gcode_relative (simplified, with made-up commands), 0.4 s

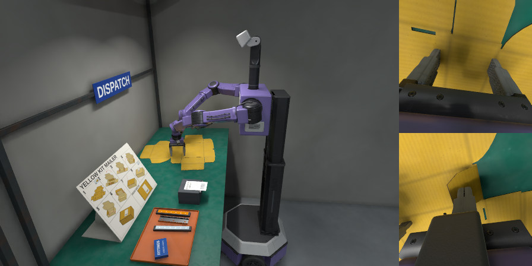R 583 -182 56, 26 1 -96, 8 -100 1, 0. L 555 -10 15, 0 0 -100, 99 16 0, 84. Base. Camera 163 1462 797, 14 -91 -38, -99 -14 -3

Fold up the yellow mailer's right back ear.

T1 G91 G1 X0.4 Y10.0 Z-23.5 A-0.3 B4.0 C0.4 S5.0
T2 G91 G1 X-0.2 Y0.5 Z2.0 A0.0 B0.0 C0.0 S84.0
